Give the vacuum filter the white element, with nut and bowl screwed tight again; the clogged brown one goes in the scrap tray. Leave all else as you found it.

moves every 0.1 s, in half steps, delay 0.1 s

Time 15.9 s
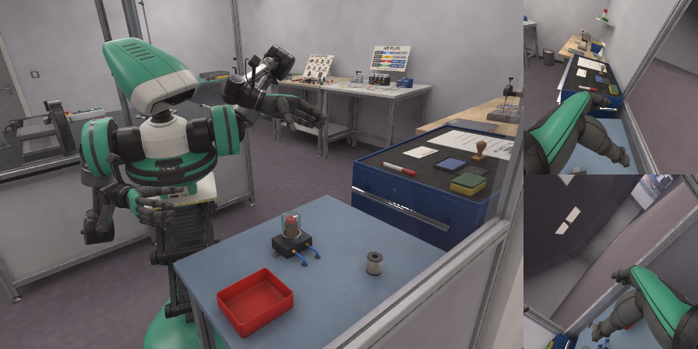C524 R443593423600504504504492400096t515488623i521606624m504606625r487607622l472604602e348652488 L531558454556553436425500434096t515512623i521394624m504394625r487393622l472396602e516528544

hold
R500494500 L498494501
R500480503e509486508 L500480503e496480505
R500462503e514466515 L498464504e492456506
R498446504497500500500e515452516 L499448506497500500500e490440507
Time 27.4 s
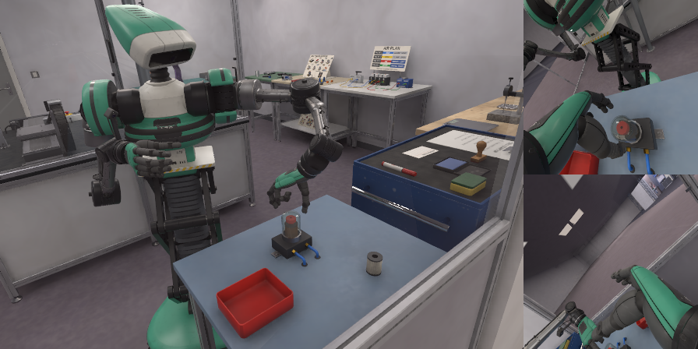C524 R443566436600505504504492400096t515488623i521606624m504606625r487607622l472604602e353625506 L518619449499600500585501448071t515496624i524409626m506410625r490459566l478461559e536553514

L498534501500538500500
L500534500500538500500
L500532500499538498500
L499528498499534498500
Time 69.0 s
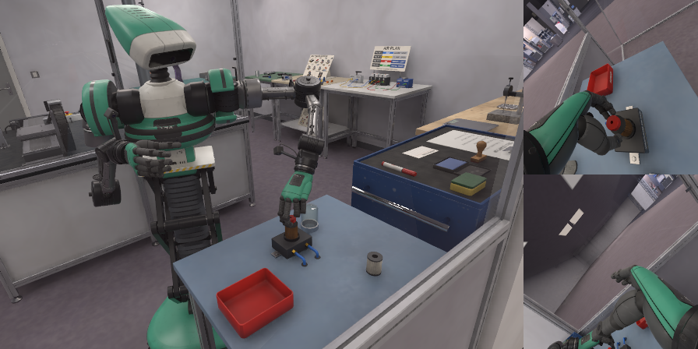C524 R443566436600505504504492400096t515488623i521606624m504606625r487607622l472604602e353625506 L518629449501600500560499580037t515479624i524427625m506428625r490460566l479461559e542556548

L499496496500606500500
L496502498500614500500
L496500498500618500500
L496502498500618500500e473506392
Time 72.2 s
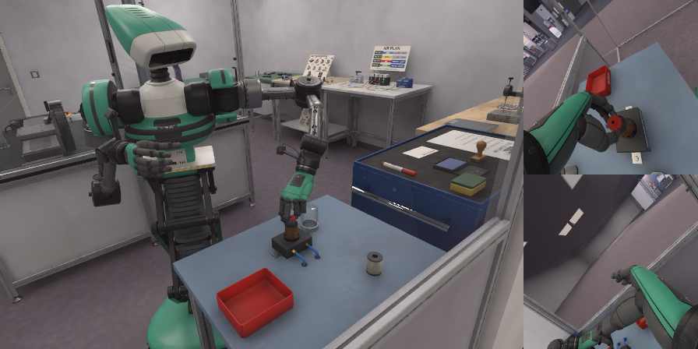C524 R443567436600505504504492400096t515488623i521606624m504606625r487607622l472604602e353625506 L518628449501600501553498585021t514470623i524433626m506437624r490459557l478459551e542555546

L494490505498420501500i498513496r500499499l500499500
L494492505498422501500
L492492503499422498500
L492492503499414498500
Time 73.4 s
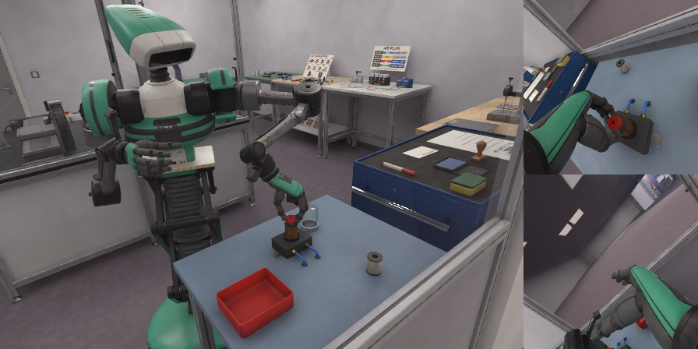C524 R443566436600505504504492400096t515488623i521606624m504606625r487607622l472604602e353624507 L517628450500600500400500507021t516471624i523433625m506438624r490458556l478458551e539558523

L498494497503380500500e465518424
L498494497503402500500
L500494497502444499500
hold
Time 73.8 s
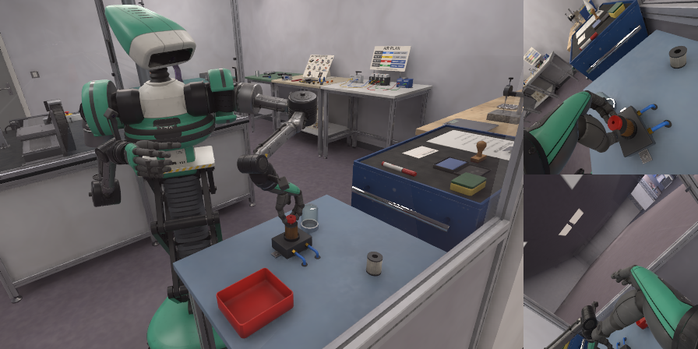C524 R443567436600505504504492400096t515488623i521606624m504606625r487607622l472604602e353625506 L516628450500600500421500438020t515471624i523433625m506438624r490458556l478458551e533561508

hold
L502494499
L502496499500496500500t502489498i499507499m500503499
L502498499500488500500t500499500i500501500m500501500e497492492
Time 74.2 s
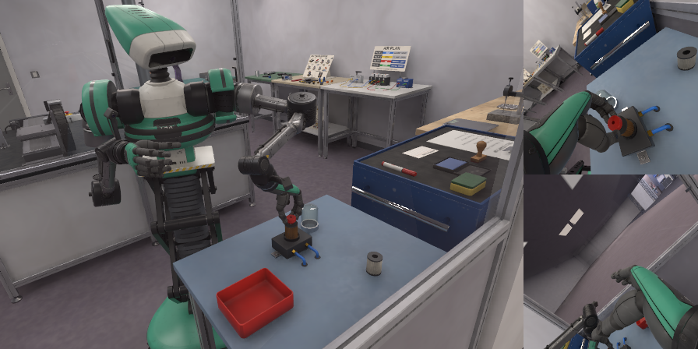C524 R443566436600504504504492400096t515488623i521606624m504606625r487607622l472604602e353625506 L516628450501600500423501436021t515471624i523433625m506438624r490458556l478458551e532562507

L502498499500484500500t500501500i500499500m500499500
L499500498500486500500t501501500i500498500m500498500
L502500499500512500500t501501500i500498500m500498500e502492503
L503500500500560500500t501502500i500497500m500497500
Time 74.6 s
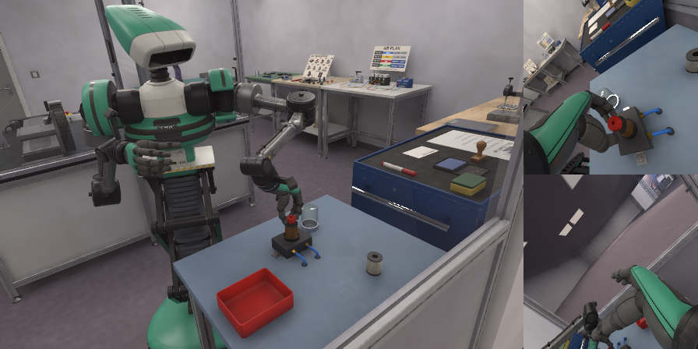C524 R443566436600504504504492400096t515488623i521606624m504606625r487607622l472604602e353625506 L516628450501600500429500429025t515474624i524431626m506436624r490458556l478458551e532561505

L503500500500598500500t500505500i500495500m500492500r500502502l500501501e525476543
L501500504499614498500t500505500i500497500m500491500r500501504l501502505
L500498503497618500500m500495501l500501503
L501500502498618501500r500501506l501501505
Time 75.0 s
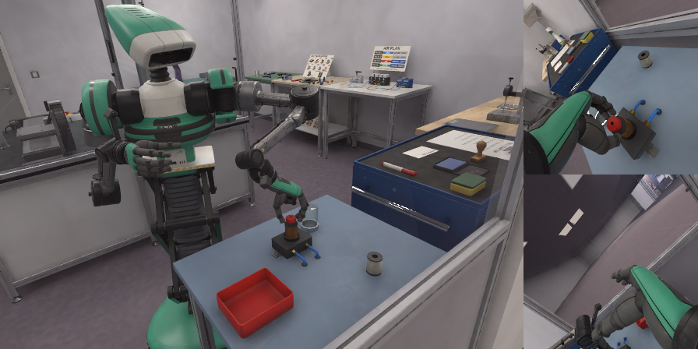C524 R443566436600504504504492400096t515488623i521606624m504606625r487607622l472604602e353624507 L517628450501600500401501488036t515478624i524427626m506427625r490459559l478460554e536558513

L503500500500618500500r500501505l501501504
L503498500497616500500r500501504
L501498502497616500500r500500502l500500502
L501498502497618500500l500500501
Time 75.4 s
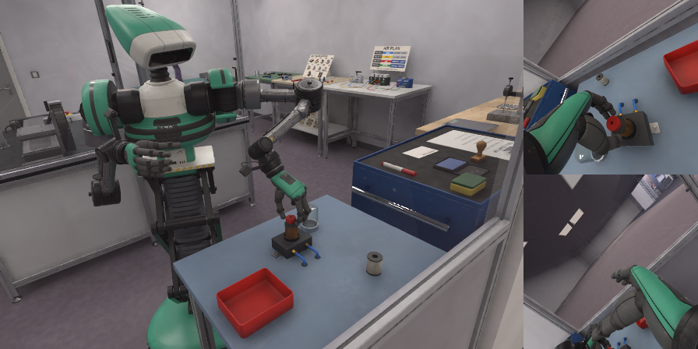C524 R443566436600504504504492400096t515488623i521606624m504606625r487607622l472604602e353624507 L517628450500600501424500565037t515479624i524427626m506427625r490460565l479461559e542556533

L502498499498612501500
L503496498497598502500
L503496498497586502500
L503498498497580502500
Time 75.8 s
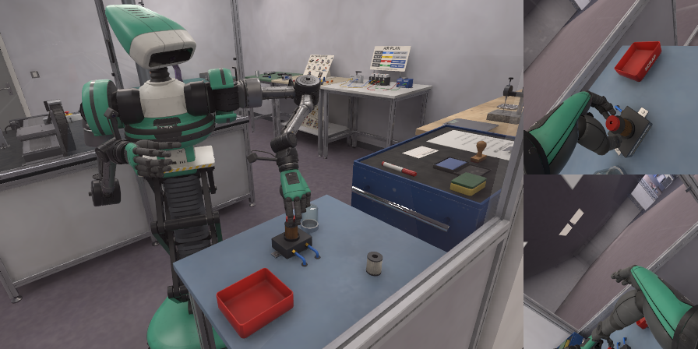C524 R443566436600505504504492400096t515488623i521606624m504606625r487607622l472604602e353624506 L517628450501600501488499599037t515479624i524427626m506427625r490460566l479461559e542555550

L504498495498578501500
L502498496498576501500
L502498496498580501500
L500498497498584501500
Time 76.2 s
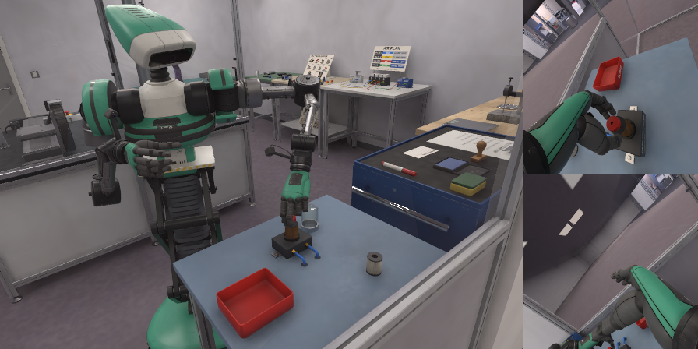C524 R443566436600505504504492400096t515488623i521606624m504606625r487607622l472604602e353624507 L517628449501600501542499591037t515479624i524427626m506427625r490460566l479461559e542555550

L499498496500590503500
L498498497500600500500e500500417
L498500497500610500500
L499498496500616500500
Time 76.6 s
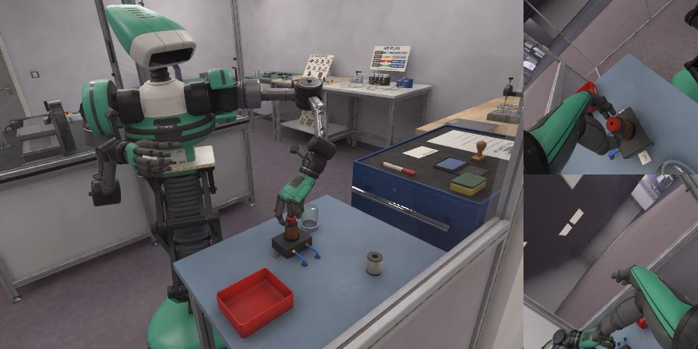C524 R443566436600505504504492400096t515488623i521606624m504606625r487607622l472604602e353624507 L517628449501600500589499546037t515479624i524427626m506427625r490460566l479461559e542556539

L496502498500618500500
L496502498500618500500e469504393
L497502500502618499500
L497500500500618497500e460492407
